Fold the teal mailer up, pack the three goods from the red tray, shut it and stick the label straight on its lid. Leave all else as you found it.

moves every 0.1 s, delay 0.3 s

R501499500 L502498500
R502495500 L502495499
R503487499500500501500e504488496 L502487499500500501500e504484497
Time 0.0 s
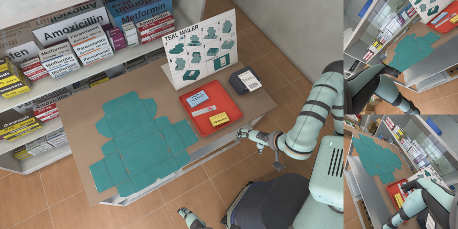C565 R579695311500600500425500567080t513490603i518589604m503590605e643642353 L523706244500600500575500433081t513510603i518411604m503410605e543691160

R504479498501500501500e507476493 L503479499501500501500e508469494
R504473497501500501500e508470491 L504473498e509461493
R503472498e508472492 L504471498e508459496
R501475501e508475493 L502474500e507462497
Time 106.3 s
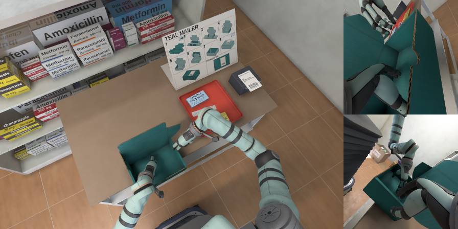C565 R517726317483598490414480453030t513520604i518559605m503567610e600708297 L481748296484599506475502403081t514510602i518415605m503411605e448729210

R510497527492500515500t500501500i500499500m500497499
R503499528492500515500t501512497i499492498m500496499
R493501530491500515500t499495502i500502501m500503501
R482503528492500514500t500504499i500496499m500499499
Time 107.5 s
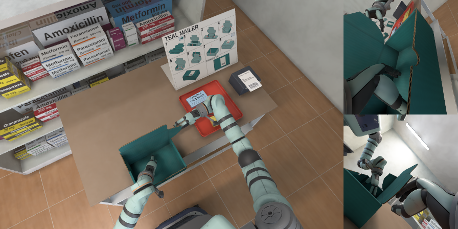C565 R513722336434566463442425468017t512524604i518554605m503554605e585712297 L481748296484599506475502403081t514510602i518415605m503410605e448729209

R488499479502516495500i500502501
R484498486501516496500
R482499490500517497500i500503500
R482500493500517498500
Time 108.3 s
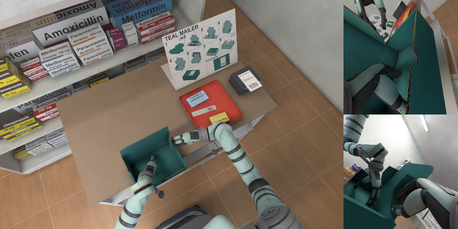C565 R509721318433574491427432491017t512524604i518555605m503553605e595729271 L481748296484599507475502403081t513510602i517415605m503410605e448729209

R476499506500517498500
R478499508500515499500m500504502e477505492
R486500506m500504502e489502498
R495500502501502500500m500504502e497500500
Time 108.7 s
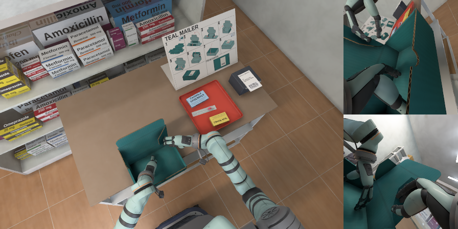C565 R499721318436576510425435514017t512524604i518554605m503552604e588733263 L481748296484599507475502403081t513510602i517415605m503410605e448729209

Rm500505502
R499501501500500499500m500506502
Lt503496501
hold
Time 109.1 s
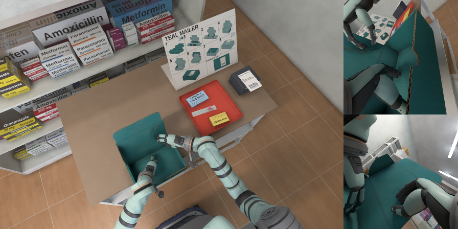C565 R494721321438576520427435524017t512524604i518554605m504552605e582734261 L481748296484599506475502403081t513510602i517415605m503410605e448729210

Rm500506502
R504501496 Lt503496500
R517500488499500498500m500507502
R526499479499500497500t500498500i500502500m499507501 L498503499499501501500
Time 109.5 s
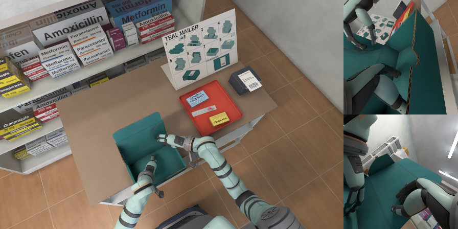C565 R494721321439577520427436524017t512524604i518554605m504553605e582734261 L481748296484599506475502403081t513510602i517415605m503410605e448729210

R527499472498499496500m499505500e524502478 L499488499499504501500
R524498470498499496500t501496500i500504500m499505499e520501478 L500475499499506500500t502493502i501514503m500504500
R519497471499499496500e518499482 L500472497500506500500t498498503i500499501
R514498477498496494500t500497500i500503500m500502499e516496497 L500478496500505500500t497498502i499493499m500506500
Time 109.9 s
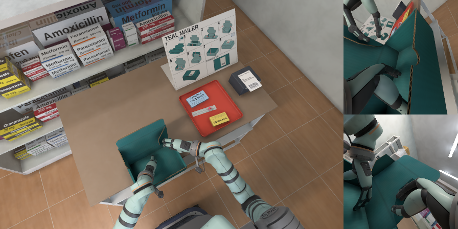C565 R502721314441578519426438525022t512523604i518555605m504560607e588735257 L480748296484599506473502404081t515508602i518418606m503410605e448729210

R509499488497491491500t500498500m500498499 L500484496499504500500t497500501i499491498
R505500497497488489500m501496499 L500488497499503499500t498497500i499496498m500504500
R503501500497487488500 L499490497500503499500i500497498m500504500
R503500500498486489500 L499491496500504499500t499495500i500497498m500505500
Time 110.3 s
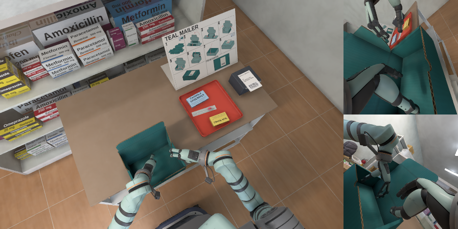C565 R509720304446582517421443524028t513520604i518558605m503564606e596735250 L480738295485599507466502406075t515505605i519422607m503414605e446727213

R504500499499486489500m500499500 L499491495499504499500t500496500i500497498m500505500
R503500499499486489500 L499491494499505499500t500496500i500501498m500505500
R502501500500486489500e499483532 L499492494499506499500t500496500i500502499m500504500
R502502501501486490500 L497492493499508498500t500496500i500496499m500501500
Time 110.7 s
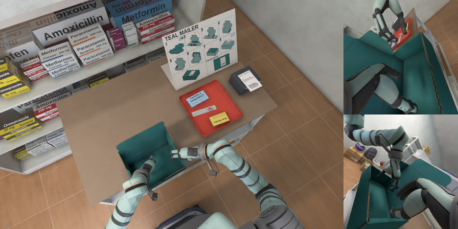C565 R512721303460592503409460507028t513519604i518559605m504560605e602729267 L480733294487599507460501408068t513501605i518421607m503420605e444726214

R502502501501486490500 L493491490499511498500t500499500i500495499m500501500
R501502501502486490500 L489492487498514497500t500496500i500502499m500505500
R501503501502486490500 L486493485497516496500t500496500i500509499
R501505501502486490500 L484493483497517496500i500509499m500505500
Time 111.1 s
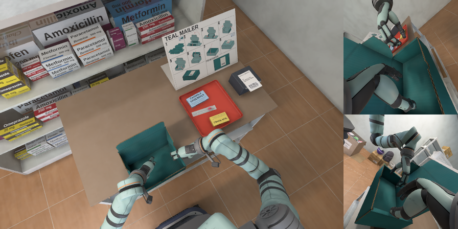C565 R513723304476597497404476487028t513519604i518559605m504560605e603721281 L479730291489599507450501413062t513497605i518419606m503424605e441724214

R502505502503486491500 L484494483497517496500t500496500i500509500m500505500
R502504501503488493500 L484496483497517495500t500496500i500505500m500505500
L484497483497517495500i500505500m500504500
R500503499t500501500i500499500 L487500486498514497500t500496500i500505500m500505500e491496492
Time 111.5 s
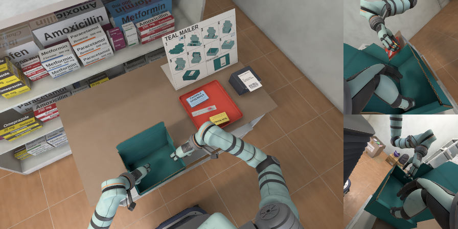C565 R514725305492600496407491465028t513519604i518559605m504560605e601713292 L473727284496600505430501428052t513493605i517427605m504429605e432720210

R500513499500500500500t500506499i500496499m500499500e496511492 L493507493t500496500i500505500m500504500
R500520499t500501500i500499500m500501500e496514488 L499514498t500496500i500505500m500505500
R500521499t500507499i500496499m500498500e497513488 L500515499499500500500t500496500i500505500m500504500
R500517499t500499500i500501500m500499500e497510490 L500515499t500496500i500505500m500505500
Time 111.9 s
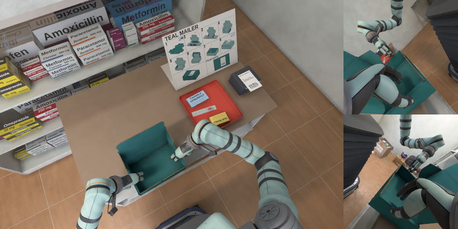C565 R515728305497600498409496458027t513519604i518559605m504560605e600710295 L467727278503600503416504445042t513489605i517434605m504435605e425717206

R500508499t500503500i500498500 L500515499t500495500i500505500m500505500
Rt500497501i500501501 L501511499t500495500m500503500
R501499499m500499500 L501505499t500495500
Ri500501500 Lt500495499i500504499m500502499
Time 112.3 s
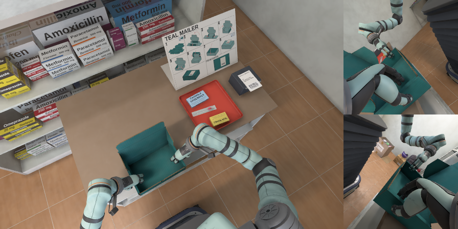C565 R515736305497600498409496458021t513523604i518556605m504558605e599716290 L467735278503600501416503446032t513484605i517440605m504440605e428720203

Rt500499500 Lt500498500i501500500m500501500
Rt500506500i500494500m500496501 Lt500495500i500505500m500505500
Ri500495500m500496500
Ri500495500m500495500 Lt500495500m500505500
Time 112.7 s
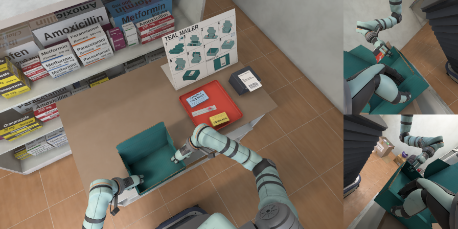C565 R515736305497600498409496458023t513521605i518557606m504558605e599716289 L467737278503600501416503445024t513480605i517443605m504442605e430722202

Rt500506500i500494500m500494500 Lt500495500i500505500m500505500
Rt500505500 Lt500495500i500505500m500505500
Rt500501500i500494500m500495500 Lt499500500i500505500m500505500
Ri500494500m500494500 Li500505500m500505500
